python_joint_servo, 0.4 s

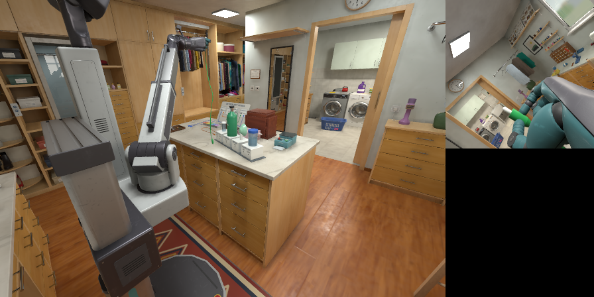R joints -44 130 232 -68 -67 135, 659 357 1652, 92 38 -2, 38 -92 0, 0, tips 18 37 104, 19 61 104, 7 32 70, -8 29 64, -17 30 56. Torso joints 678. Base. Camera -213 -673 1475, 64 67 -39, 71 -70 -3
arm.servo_j([-0.772, 2.269, 0.232, -1.186, -1.173, 2.348])
arm.gripper.move(0.000)
arm.move_thumb(0.018, 0.037, 0.104)
arm.move_index(0.019, 0.061, 0.104)
arm.move_middle(0.007, 0.032, 0.070)
arm.move_ring(-0.008, 0.029, 0.064)
arm.move_little(-0.017, 0.030, 0.056)
torso.move(0.678)
base.move(0.000, 0.000, 0.000)

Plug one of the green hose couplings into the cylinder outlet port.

arm.servo_j([-0.781, 2.277, 0.228, -1.194, -1.180, 2.346])
arm.move_thumb(0.019, 0.050, 0.095)
arm.move_index(0.021, 0.049, 0.097)
arm.move_middle(0.007, 0.032, 0.069)
arm.move_ring(-0.008, 0.029, 0.062)
arm.move_little(-0.016, 0.031, 0.057)
base.move(0.013, 0.113, -0.025)
